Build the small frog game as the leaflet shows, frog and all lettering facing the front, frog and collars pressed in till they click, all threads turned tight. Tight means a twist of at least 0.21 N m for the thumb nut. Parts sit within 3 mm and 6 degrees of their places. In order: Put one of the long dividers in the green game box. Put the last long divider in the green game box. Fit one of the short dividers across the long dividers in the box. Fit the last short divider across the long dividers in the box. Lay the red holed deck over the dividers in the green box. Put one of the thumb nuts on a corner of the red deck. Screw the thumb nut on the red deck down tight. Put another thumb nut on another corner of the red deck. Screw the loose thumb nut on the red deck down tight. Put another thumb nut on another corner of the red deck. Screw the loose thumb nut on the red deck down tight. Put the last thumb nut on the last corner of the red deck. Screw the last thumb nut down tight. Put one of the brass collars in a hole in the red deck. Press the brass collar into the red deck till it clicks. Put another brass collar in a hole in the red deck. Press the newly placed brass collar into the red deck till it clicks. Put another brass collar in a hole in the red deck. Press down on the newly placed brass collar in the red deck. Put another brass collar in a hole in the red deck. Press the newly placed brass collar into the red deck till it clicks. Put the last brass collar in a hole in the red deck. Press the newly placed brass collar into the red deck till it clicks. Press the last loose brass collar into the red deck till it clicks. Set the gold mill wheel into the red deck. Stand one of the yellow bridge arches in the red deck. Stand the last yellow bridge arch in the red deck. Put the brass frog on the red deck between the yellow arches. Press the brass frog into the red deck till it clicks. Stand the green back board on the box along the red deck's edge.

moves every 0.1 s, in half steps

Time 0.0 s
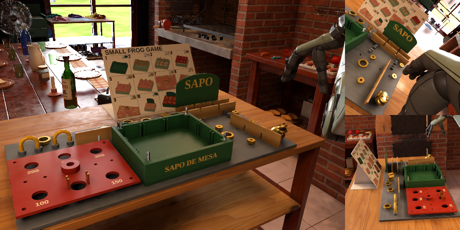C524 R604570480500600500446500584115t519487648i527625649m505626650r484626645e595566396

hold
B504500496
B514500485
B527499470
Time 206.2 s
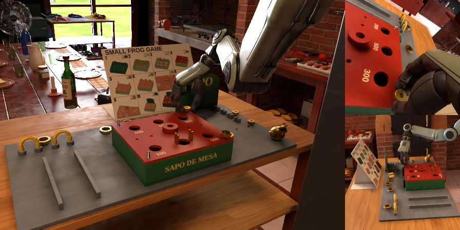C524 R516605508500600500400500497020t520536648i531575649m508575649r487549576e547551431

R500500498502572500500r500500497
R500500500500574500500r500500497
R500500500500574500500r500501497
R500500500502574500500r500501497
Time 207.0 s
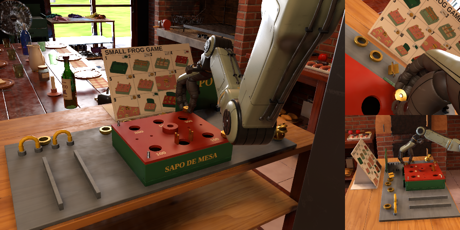C524 R516605508500600500455500589020t520536648i531575650m508575650r487551569e544571402

R502500500500564500500r500501499
R502500500500566498500
R500500500500566498500
R500500500500564498500
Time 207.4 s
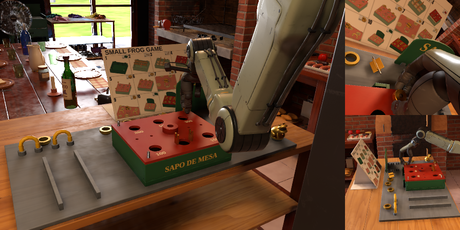C524 R516605508500600500503500600020t521536648i531575650m508574650r487551568e539573398

R502500500500566498500
R502500500500568500500
R502500500500570500500
R502500500500572498500
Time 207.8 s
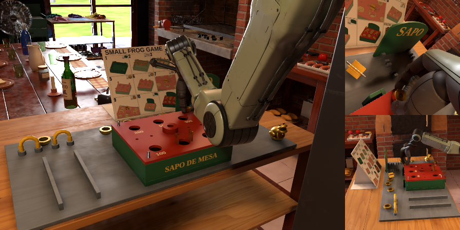C524 R516605508499600500553500585020t521536648i531575650m508574650r487551568e533571401

R502500500500574498500t498511497
R502500500498576500500
R502498500498578500500
R502498500498578500500
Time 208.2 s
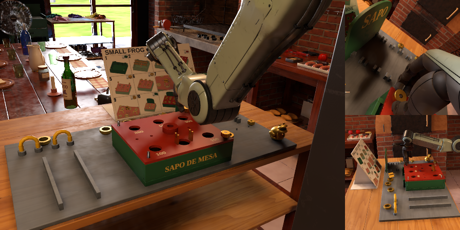C524 R516605508499600501588500547020t520535648i531574650m508574650r487551568e525563412

R502500500498576500500
R502498500498554500500
R502498498498522500500
R502498498500504500500
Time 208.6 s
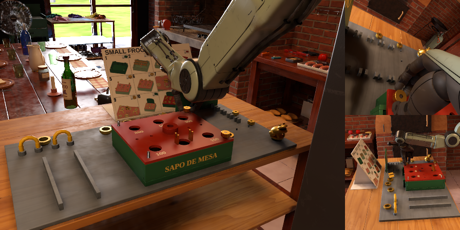C524 R516605508500600500600500509020t519535648i531574649m508574650r487551568e520553422

hold
Rt501511497i500498499m499495497
Rt500505499i500499500m500498499
R502500500500494502500t499500500i499500500m501500500
R502500500500472502500t500499500i500501500m500501500
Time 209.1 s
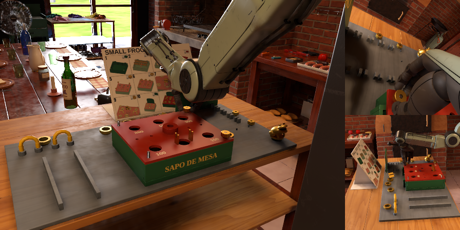C524 R516605508500600501599500510021t519534648i531574650m508575650r487551568e520554422

R502500498500444500500i500501500m500501500
R500500498500426500500t500500499i500502500m500501500
R500500498500420500500t500499500i500502500m500502500
R500500500500420500500t499498500i500503500m500503500
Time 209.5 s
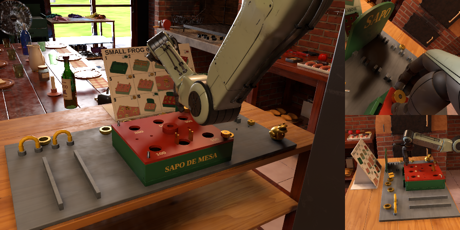C524 R516605508500600500582500557025t519532648i530576650m508576650r487551568e526564410

R500502500500422500500
R500500500502426502500t500499500i500503500m500504500r500499504
R500500500502426502500t501501500r500499506
R500500500502428502500r500499506
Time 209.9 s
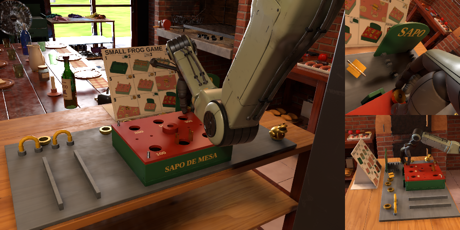C524 R516605508501600499538500592030t519531648i530579650m508580650r487550571e534571400

R500500500502430502500r500499506
R500500500502432502500i500501500r500498505
R500498502502434502500r500499504
R498498500502434502500
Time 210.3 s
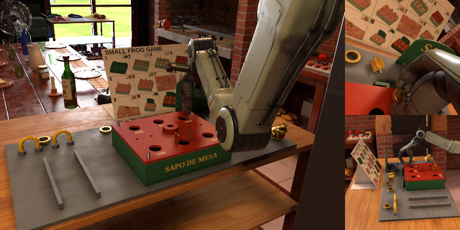C524 R516605508501600500488500599030t519532648i531581650m508581650r487549578e540573398

R498498500502432502500
R500498500500432502500r500500501
R502498502500430502500
R500500502500428502500
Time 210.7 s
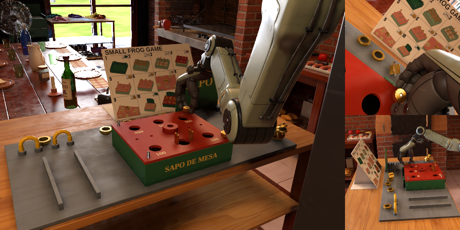C524 R516605508501600500440501580030t519532648i531581650m508581650r487549580e544570404

R500498502500428502500
R500498502500426502500
R500498502500424502500
R500496502500424502500
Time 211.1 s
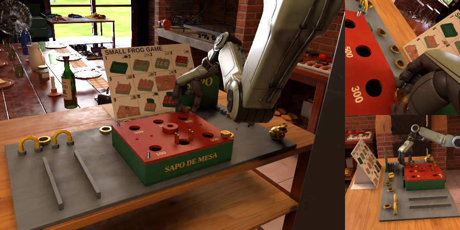C524 R516605508501600500406501535030t519532648i531581650m508581650r487549580e547562417

R500496502500426502500
R500498500500428502500
R498498500500434502500
R498496500500444500500
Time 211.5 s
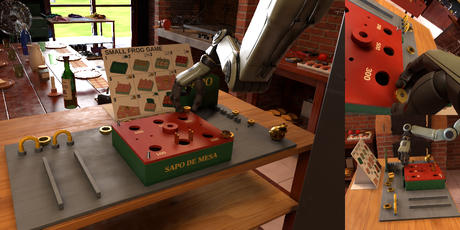C524 R516605508500600500401500487030t519532648i531581650m508581650r487549580e547549433

R500496502500450500500
R500500502500454500500
R498498500500468500500
hold
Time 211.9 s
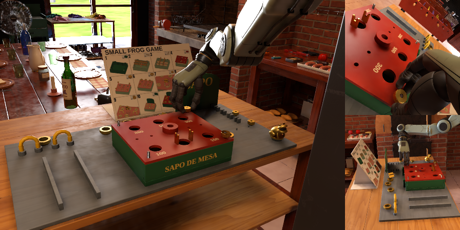C524 R516605508499600500413500450030t519532648i531581650m508581650r487549580e544536443

hold
hold
R502500500t500502500i500499500m500497500
R502502500500504500500t500504500i500496500m500495500
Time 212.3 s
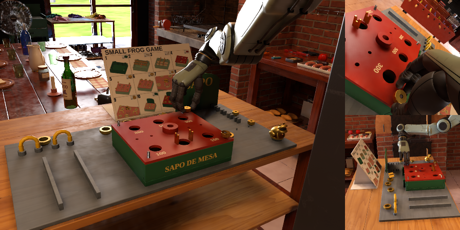C524 R516605508500600500414500450029t519532648i530581650m508580650r487549580e544536443

Rt500504500m500495500
R500500500500504500500t500504500i500496500m500495500
R500500500500504500500t500499500i500496500m500500499
R500500500500508500500i500496500m500501499
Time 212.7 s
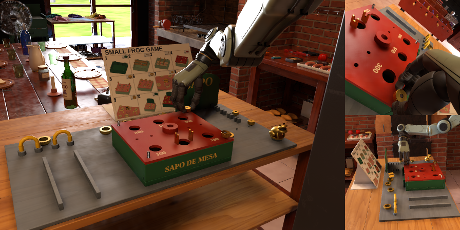C524 R516605508500600500412500452023t519535649i531576650m509577650r487549580e545537442

R500500500500526500500t500502499i500501500m500497499
R500500500500544500500t501508498i500499499m499495499r500500498
R500500500500552500500t501511498i499497499m499493499r500500496
R500500500500556500500t501511498i499495499m500494498
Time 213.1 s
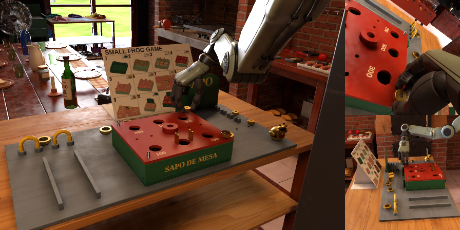C524 R516605508500600500402500479020t519536648i531576650m508575650r487549578e547548434

R500500498500564500500t501511498i499494499m500494498r500500496
R500500498500572500500t501511497i499494498r500500497
R500502500500576500500r500500497
R500502500502576500500r500501497
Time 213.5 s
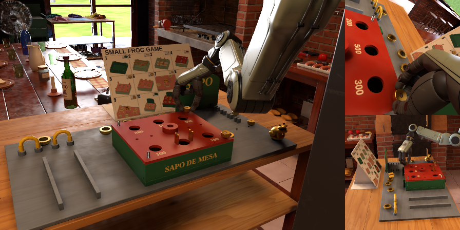C524 R516605508500600499405501533019t519537648i531575650m508575650r487549573e547561419

R500500500502574500500r500501497
R500500500502572500500
R500500500500570500500r500501497
R500500500500570500500
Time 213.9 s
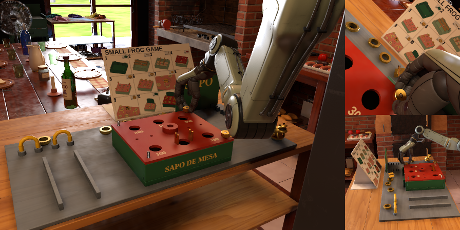C524 R516605508500600500437500578019t519537648i531575649m508575650r487550570e545570405

R500500502500568500500
R500500502502566500500r500501499
R502500500502566498500
R502500500500566498500
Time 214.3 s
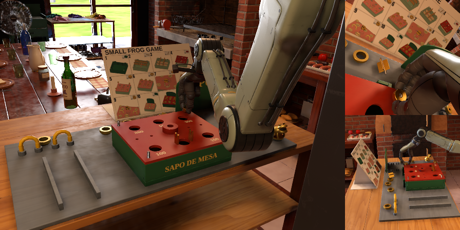C524 R516605508500600500485500599019t519537648i531575649m508575650r487551568e541573398

R502500502500564500500
R502500502500564500500
R502500500500568498500
R502500502498572498500
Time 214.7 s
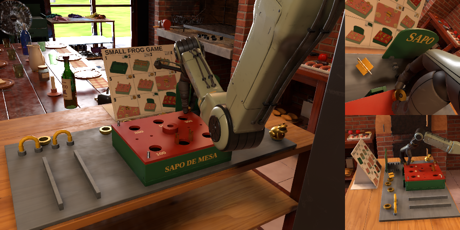C524 R516605508499600501535500594019t520536648i531575649m508574650r487552568e535572399

R502500502498572500500
R502500500500574500500
R502500500500578498500t501512497i499496499
R502500500498578498500
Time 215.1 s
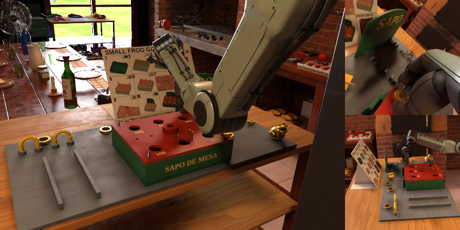C524 R516605508499600501580500559019t519536648i531575649m508574650r487552568e527565408

R504500502498578500500
R504500501498576500500
R504498501498554500500
R504498501498522500500
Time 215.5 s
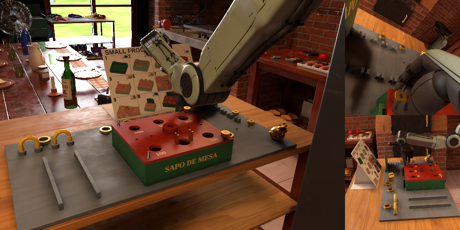C524 R516605508500600501599500511019t518536648i530574649m508574650r487552568e520554421

hold
hold
Rt501508498i500498500m500497499
R504500501498492502500t500502500i500499500m500499500
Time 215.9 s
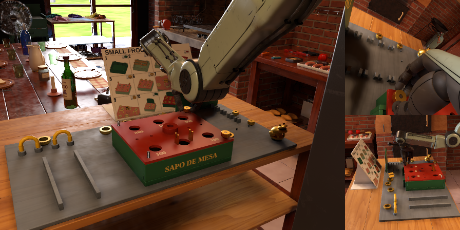C524 R516605508500600501600499509020t518536648i530574649m508574650r487552568e520554422

R502500500498464502500t500499500i500501500m500501500
R502500498498434500500
R502502496500422500500i500502500m500501500
R502502498500422500500t499500500m500502500
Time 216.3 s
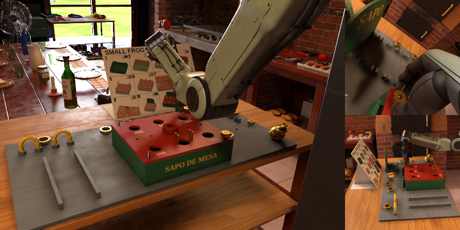C524 R516605508500600500587500549024t519533649i530575649m508575650r487552568e525563412

R500502500500422500500t499498500i500503500m500504500
R500502500500422500500
R500502498500426502500t500498499
R500502498500428502500t500500499i500501500m500502500r500499503
